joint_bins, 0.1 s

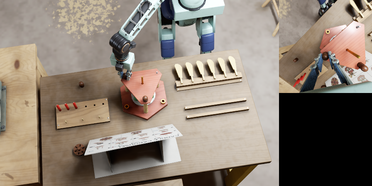R joints 37 38 -14 76 10 67 156, 439 -416 185, 1 0 -100, 46 89 0, 23. Torso joints 394. Base. Camera 1282 -407 1747, -43 3 -90, 15 99 -4

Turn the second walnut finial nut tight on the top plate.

128 128 128 128 128 128 128 0 128 128 128 128
